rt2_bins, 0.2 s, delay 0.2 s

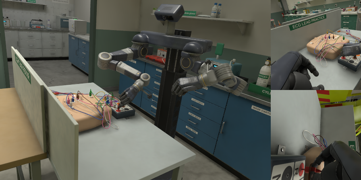R 445 -24 77, 51 -51 -70, 78 61 12, 0, tips 15 37 124, 17 58 125, 6 45 63, -10 43 56, -22 42 51. L 416 324 259, -18 -50 -85, -75 63 -21, 11, tips 15 -28 125, 15 -65 126, 7 -43 74, -10 -41 66, -21 -39 60. Base. Camera 1309 773 590, -74 -59 -33, -65 76 10

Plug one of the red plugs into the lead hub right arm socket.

0 127 127 124 130 125 128 255 127 129 128 128 129 129 128 128 128 128 128 128 128 128 128 128 128 128 128 128 128 225 128 128 128 128 128 128 128 128 128 128 128 128 128 128 128 128 128 128
